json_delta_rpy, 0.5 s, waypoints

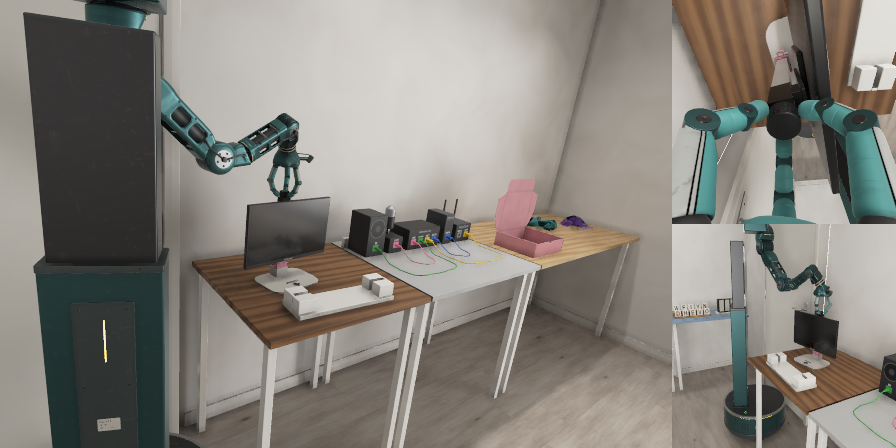R 380 -453 1102, 0 -1 -100, -96 27 0, 35, tips 0 -26 152, 22 13 152, -23 13 152. Base. Camera -1034 -208 1408, 92 -29 -27, -27 -96 11

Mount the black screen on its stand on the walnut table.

{"arm": {"position": {"x": -0.2, "y": 0.3, "z": 0.1}, "rotation": {"roll": 0.1, "pitch": -0.1, "yaw": 58.7}, "grip": 0.20, "thumb": {"thumb_x": 0.0, "thumb_y": 2.5, "thumb_z": 1.0}, "index": {"index_x": -1.9, "index_y": -1.4, "index_z": 1.0}, "middle": {"middle_x": 3.1, "middle_y": -1.5, "middle_z": 0.0}}}
